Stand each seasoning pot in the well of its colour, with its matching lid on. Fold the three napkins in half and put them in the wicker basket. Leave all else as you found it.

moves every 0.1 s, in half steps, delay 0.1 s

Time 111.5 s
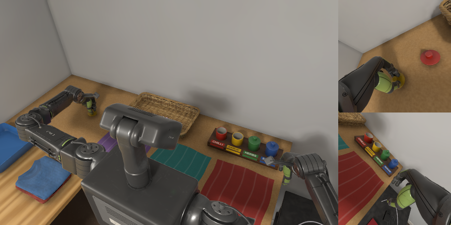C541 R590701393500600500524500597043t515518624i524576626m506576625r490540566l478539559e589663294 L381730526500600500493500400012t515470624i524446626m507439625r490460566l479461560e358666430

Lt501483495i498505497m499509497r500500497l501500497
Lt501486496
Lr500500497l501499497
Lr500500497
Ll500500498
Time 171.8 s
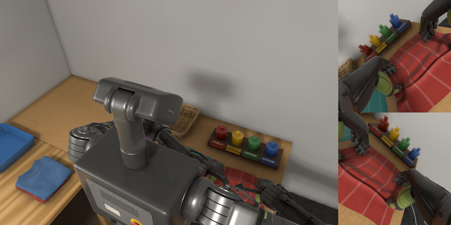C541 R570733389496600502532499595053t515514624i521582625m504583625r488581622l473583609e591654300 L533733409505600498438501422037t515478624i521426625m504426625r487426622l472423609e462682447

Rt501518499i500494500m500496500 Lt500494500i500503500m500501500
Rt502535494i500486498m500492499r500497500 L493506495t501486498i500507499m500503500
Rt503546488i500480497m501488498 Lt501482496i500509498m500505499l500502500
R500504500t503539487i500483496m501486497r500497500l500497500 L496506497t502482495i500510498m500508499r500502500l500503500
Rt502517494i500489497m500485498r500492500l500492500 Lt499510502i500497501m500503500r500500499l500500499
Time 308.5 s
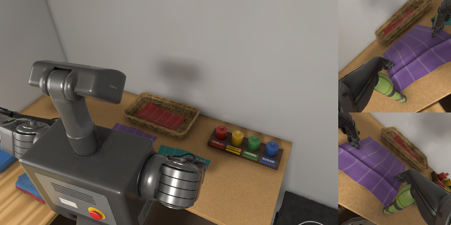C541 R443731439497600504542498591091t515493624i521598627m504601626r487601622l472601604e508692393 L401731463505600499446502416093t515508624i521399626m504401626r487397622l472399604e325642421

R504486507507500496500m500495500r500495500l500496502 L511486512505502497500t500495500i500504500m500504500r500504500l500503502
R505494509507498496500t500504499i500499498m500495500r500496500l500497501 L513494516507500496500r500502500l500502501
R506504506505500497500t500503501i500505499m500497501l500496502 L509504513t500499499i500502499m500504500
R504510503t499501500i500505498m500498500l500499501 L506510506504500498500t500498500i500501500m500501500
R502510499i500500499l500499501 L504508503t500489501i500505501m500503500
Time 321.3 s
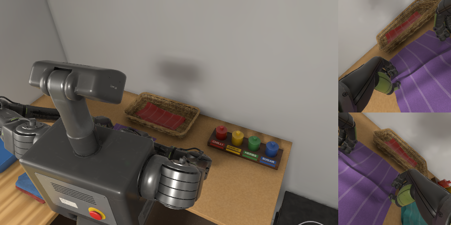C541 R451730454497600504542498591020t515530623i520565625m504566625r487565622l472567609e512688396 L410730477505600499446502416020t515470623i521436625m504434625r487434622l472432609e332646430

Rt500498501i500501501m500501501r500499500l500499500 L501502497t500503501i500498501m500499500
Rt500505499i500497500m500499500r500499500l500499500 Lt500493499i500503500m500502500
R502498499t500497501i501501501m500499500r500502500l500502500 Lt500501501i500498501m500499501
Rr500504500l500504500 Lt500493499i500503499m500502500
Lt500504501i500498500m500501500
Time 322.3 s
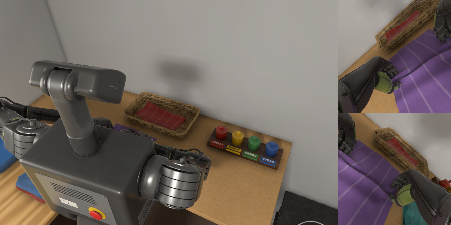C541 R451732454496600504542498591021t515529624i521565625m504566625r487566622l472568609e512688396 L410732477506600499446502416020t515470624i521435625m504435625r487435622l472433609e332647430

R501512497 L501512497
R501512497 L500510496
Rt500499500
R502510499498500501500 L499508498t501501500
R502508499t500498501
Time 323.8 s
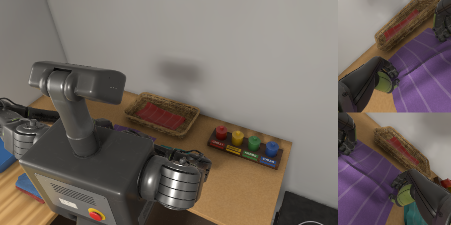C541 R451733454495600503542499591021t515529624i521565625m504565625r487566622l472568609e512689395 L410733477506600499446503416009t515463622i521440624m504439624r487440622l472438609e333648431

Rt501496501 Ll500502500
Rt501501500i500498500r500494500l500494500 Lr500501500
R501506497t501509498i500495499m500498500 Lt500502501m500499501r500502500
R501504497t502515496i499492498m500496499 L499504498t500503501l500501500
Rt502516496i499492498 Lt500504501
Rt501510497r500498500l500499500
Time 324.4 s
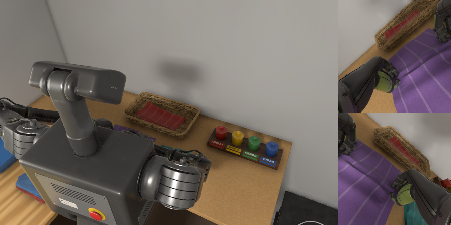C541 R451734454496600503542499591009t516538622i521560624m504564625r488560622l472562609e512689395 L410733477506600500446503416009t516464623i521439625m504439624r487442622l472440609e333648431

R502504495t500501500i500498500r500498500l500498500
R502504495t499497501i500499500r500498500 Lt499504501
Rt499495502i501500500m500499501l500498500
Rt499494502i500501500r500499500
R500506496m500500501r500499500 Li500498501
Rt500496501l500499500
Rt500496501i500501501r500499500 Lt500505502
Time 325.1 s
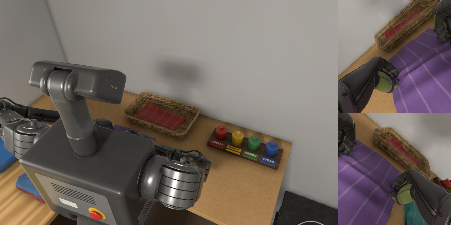C541 R451734455496600504542498591008t515538623i521560624m504562624r488557622l472559609e512689395 L410733477506600500446503416010t515464623i521439625m504440624r488442622l472440609e333648431

R502506495 L498504496t500501501i500499500m500499501
Rt500495502i500501501r500502500l500502500 Lt500499500i500501500m500500501
Rt500497501m500501501r500501500l500501500 L498504496t500496499i500503499m500501500r500501500l500501500
Rt500502500i500498499m500500501 Lt501491497i500506498m500503499
Rt501507498i500495498m500498500r500498500l500499500
R502504495t501505499i500496499m500499500 Li500503499m500502500
Rt501509497i500495498m500498499 Lt501492497i500505499m500503500
Rt501511496i500493498m500497499 Lt501488496i499507498m500504500
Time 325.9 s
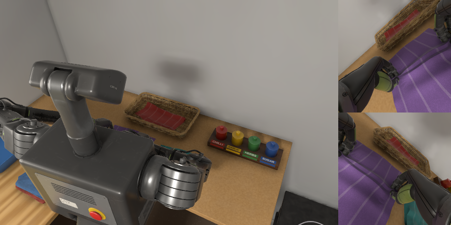C541 R451734455496600504542498591004t516541622i521558624m504562624r488557622l472559609e512689395 L411733478506600500446503416002t516459621i521443624m504441623r488443622l472441609e333648431

R499504494t501514494i500491497m500496499l500499500 L497504495t501488495m500504499r500501500l500501500
R499504494 Lt501487495i499508497m500505499
R500506496t502512495i499490497m500497500 Li500509497r500502500l500502500
Rr500499500l501499500
Rt502512495m500498500 Lt501487495m500505499
R500504496i499489497r500498500l500498500 Li499510497m500506499r500501500l500501500
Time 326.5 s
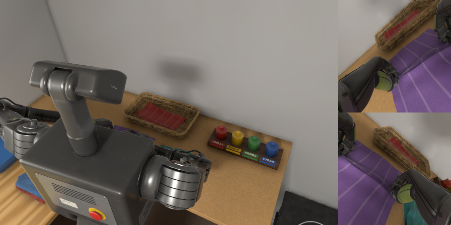C541 R451734454496600504542498591000t515545621i521558625m504557623r488556622l472558609e512689395 L411733477506600500446503416000t516458622i521443624m504441624r487445622l472443609e333648430

Ri499489496 Lt501486494
Rt502513495i499488496m500498500 Lr500501500
Rr500499500 Li500510496r500502500l501501500
Lm501506498
R502506495t503514494i500487495m500499499r500499500l500499500 Lt502485493i500511496
Rm500499499r500499500 Ll500501500
Lm500506498
Rm500499500 Lt501485494
Ri498487496
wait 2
Rr500499500l501499500 Lt501484493
R502504495i500486495m500499500 L497504495
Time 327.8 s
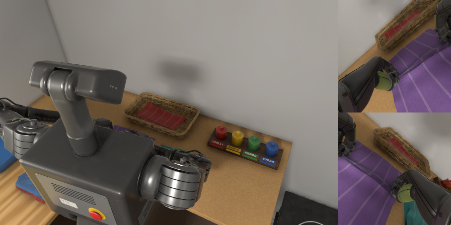C541 R451734455496600504542498591000t515545622i521558626m504554623r488553622l472555609e512689395 L411733478506600500446503416000t517458622i522443625m504442624r487447622l473445609e333648430

R502500495t503515494 L497500495
R502496495i499486495 L497496495
R500490496 L498490496m500506498l500501500
R500486496m500498499r500499500l500499500 L500484496r500501500
R501480497i499485494 L501478497
R503476496t503515493 L501476497
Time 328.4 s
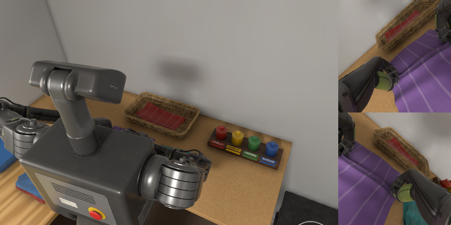C541 R451732454496600503542499591000t515546622i521558626m504554623r488552622l473554609e512689395 L410732477506600499446502416000t517457622i522443625m504444624r487447622l472446609e332647430

R503474496 L504474498i498512496
R501474497 L502472499
R500474500 L499474498
R501478497 L501478497m501505498r500501499
R501488497 Li500512495
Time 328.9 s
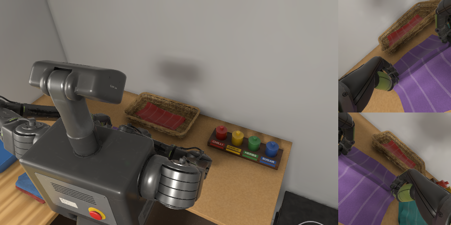C541 R451726454496600503542499591000t515546622i522558626m504553623r488551622l473553609e512688397 L410725477506600499446502416000t516457622i520443625m504444624r487448622l472446609e331644429

hold
Lm500505498
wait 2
R501492497 L501492497
R501486497 L501486497
R501474497 L501474497500500500500
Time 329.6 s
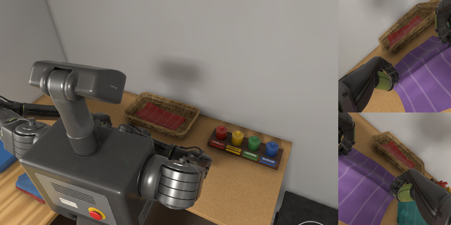C541 R451724454496600503542499591000t515546622i522558626m504553623r488551622l473553609e512687397 L410724477506600499446502416000t516457622i521443625m504444625r487449621l472446609e330644428

R501464497e501484515 L501464497
R501454497 L501454497498500501500
R502450499 L503450496
R502448499 L503448496498500501500
R504448498498500501500 L504448498
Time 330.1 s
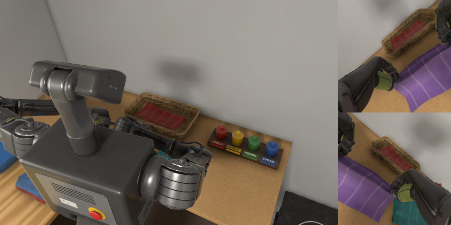C541 R451714454496600503542499591000t515546622i522558626m504553623r488551622l473553609e512684400 L410714477505600499446502416000t516457622i521443625m504444625r487449621l472446609e329640426

R509448500 L510450502498500501500
R519452501 L517454502
R531460506e521478509 L531460504
R540470508e535470511 L542468507
R546478510e546464510 L546478510e529494537
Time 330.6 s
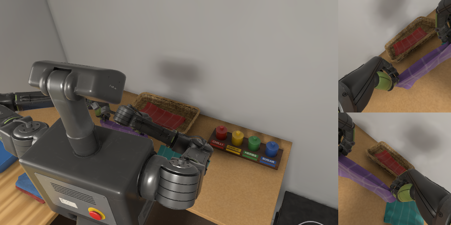C541 R455702455495600503542500591000t515546622i522558626m504553623r488551622l473553609e514679403 L414702478505600497446500416000t516457622i521443625m504444625r487449621l472446609e329638428

R548484509e548462506 L548482509
R548482509e549460503 L548482509500500500500
R547482507e547462500 L546484510
R542486507e542464498 L542484507
R538488507e532474497 L537486505
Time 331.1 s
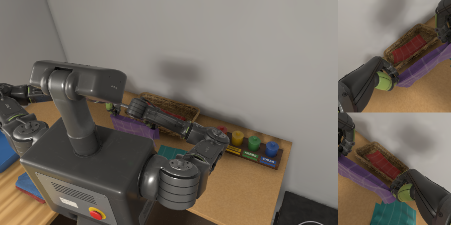C541 R467697458495600503542500591000t515547622i522558626m504553623r488551622l473553609e527669404 L426697481504600497446500416000t516457622i521443625m504444625r487448621l472446609e338637438

R527490504 L525490505
R516492500 L517492502
hold
hold
hold
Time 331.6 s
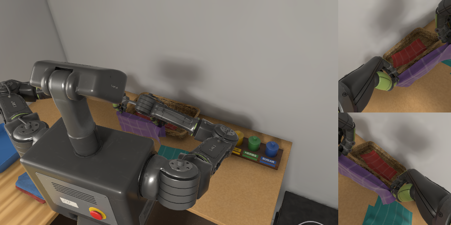C541 R473695460495600503542500591000t515547622i522558626m504553623r488551622l473553609e533665403 L432695483504600497446500416000t516457622i521443625m504444625r487448621l472446609e343637442

hold
hold
R504498498
hold
hold
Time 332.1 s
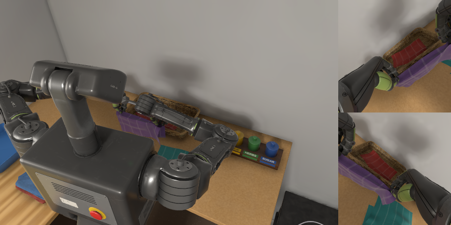C541 R474695460495600503542500591000t515547622i522558626m504553623r488551622l473553609e533665403 L432695483505600497446500416000t516457622i521443625m504444625r487448621l472446609e343637442

R501498497
hold
hold
hold
hold
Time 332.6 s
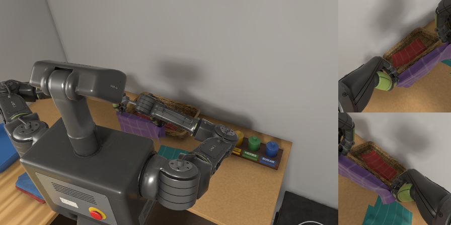C541 R474695460495600503542500591000t515547622i522558626m504553623r488551622l473553609e533665403 L432695483505600497446500416000t516457622i521443625m504444625r487448621l472446609e343637442

hold
hold
hold
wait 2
R502502499 L502502499
R502508499 L502508499
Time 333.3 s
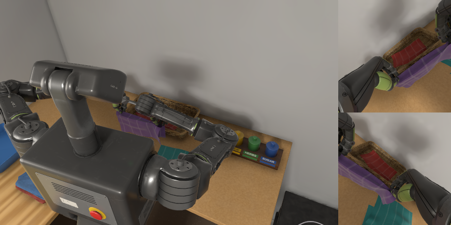C541 R474695460495600503542500591000t515547622i522558626m504553623r488551622l473553609e533665403 L432695483505600497446500416000t516457622i521443625m504444625r487448621l472446609e343637442

R505518502 L503518501
R507528505499500498500 L505526504
R510532510 L507532510
R511532517 L511532517
R515526524 L517524523
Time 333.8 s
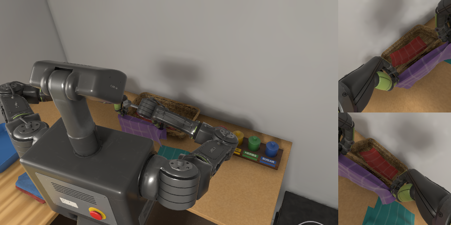C541 R475702462496600502542500591000t515547622i522558626m504553623r488551622l473553609e533668402 L433702485505600497446500416000t516457622i521443625m504444625r487448621l472446609e344640443

R520516530 L519516531
R522510533 L521510534502500499500
R521506536502500499500e502490504 L521506534
R521506536e501488506 L521506534502500499500
R521506534504500500500 L521506536504500498500
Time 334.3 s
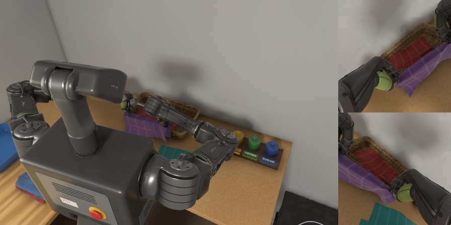C541 R480707472496600502541499591000t515547622i522558626m504553623r488551622l473553609e533668402 L438707494505600497446500416000t516457622i521443625m504444625r487448621l472446609e351642447

R520510533 L521512534
R521514532504500498500 L520514533504500500500
R520518530504500498500 L519518531504500500500
R518522529504500498500 L518520529504500498500
R518522529504500498500 L518522529505500497500
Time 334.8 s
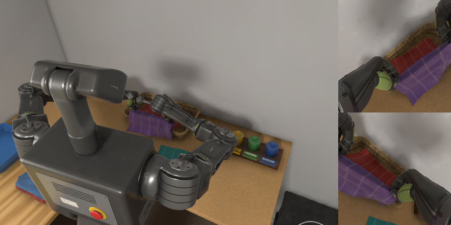C541 R486711481497600505542497591000t515547622i522558626m504553623r488551622l473553609e532667403 L444711504506600500446503416000t516457622i521443625m504444625r487449621l472446609e359645451

R518522529504500498500 L518522529
R518522529505500497500 L518522529504498498500e536510513
R519522528 L518522529504498498500
R520520530504500500500 L518520529505500497500
R519520531504500500500 L519522528
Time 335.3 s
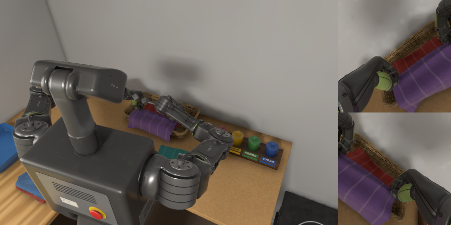C541 R490718490499600508541493591000t515547622i522558626m504553623r488551622l473553609e530668403 L449718513508600503446507416000t516457622i521443625m504444625r487449621l472446609e367649453

R519518531504500498500 L519518531504500500500
R521514532504500498500 L520514533504500500500
R522510533e481490515 L521512534504500498500
R521508536504500498500e477488517 L521510534
R521506536e473490517 L521508534
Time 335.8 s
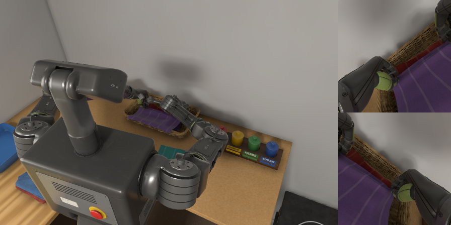C541 R496723500500599510541491591000t515546622i522558626m504553623r488551622l473553609e525668406 L454723523509599505446510416000t516457622i521443625m504444625r487449621l472446609e377652455

R520506533e470492516 L521504534
R520500530e471488518 L519502531
R519498526 L516500526
R514498518 L511498517
R509498509 L506498508
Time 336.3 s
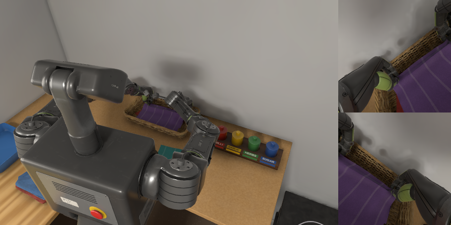C541 R501725509501599511541490591000t515546622i522558626m504553623r488551622l473553609e518665410 L459725532509599506446510416000t516457622i521443625m504444625r487449621l472446609e390655456

L503498501
L501496497502500499500
hold
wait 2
R501498497
hold
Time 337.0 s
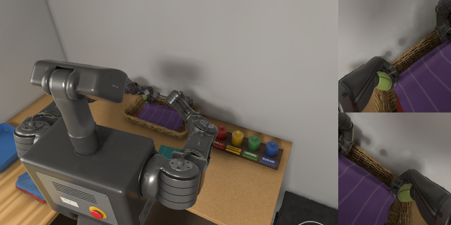C541 R501725510501599511541490591000t515546622i522558626m504553623r488551622l473553609e517665411 L460725533510599506446511416000t516457622i521443625m504445625r487449621l472446609e392655456

L501496493
hold
hold
hold
L501496497
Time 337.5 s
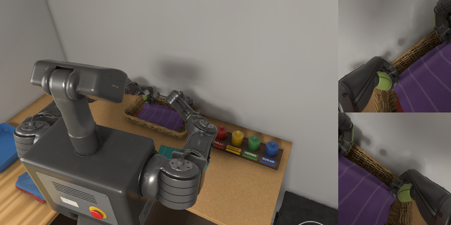C541 R501725510501599511541490591000t515546622i522558626m504553623r488551622l473553609e517665411 L460725533510599506446511416000t516457622i521443625m504445625r487449621l472446609e392655456

R501498497502500499500
R502500499505500497500 L502498499504500500500
R503502501508500498500 L503500501508500498500
R504502500508500498500 L505502502509500495500
R505504502509502495500 L504504503509500495500
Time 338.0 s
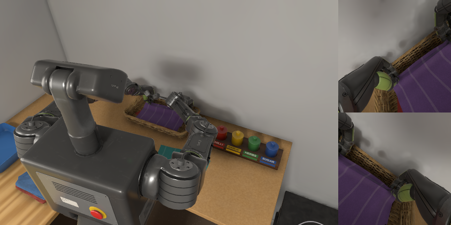C541 R501726511502599514541486590000t515546622i522558626m504553623r488551622l473553609e517665411 L460725534511599509446513417000t516457622i521443625m504445625r487449621l472446609e392656456

R505504502509502495500 L504504503509498495500
R503504501509500495500 L504504503509498495500
R504506500509500495500 L503506501509500495500
R503508501510500497500 L502506499510500497500
R503506501508498498500 L502506499508500498500
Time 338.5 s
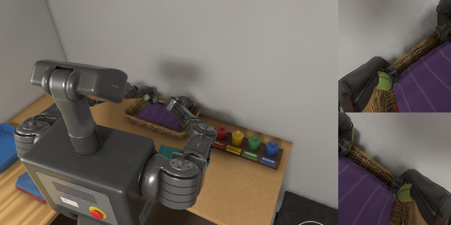C541 R503728513507597523541477588000t515546622i522558626m504553623r488551622l473553609e516667410 L461728536515597518448523418000t516457622i521443625m504445625r487449621l472446609e392659455

R502504499505498497500 L502504499505500497500
R504502498505500497500 L501502497505500497500
R502500499
hold
hold
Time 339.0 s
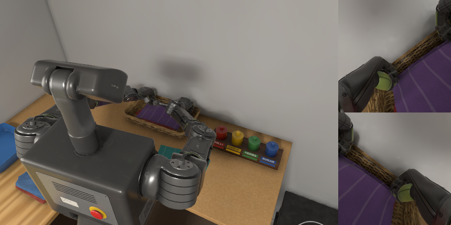C541 R503729514508596527540472587000t515546622i522558626m504553623r488551622l473553609e516669409 L462729537517596522448528419000t516457622i521443625m504445625r487449621l472446609e392661454

hold
L502496495
hold
R502496495
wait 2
R501494497 L500494496
R501488497 L500488496
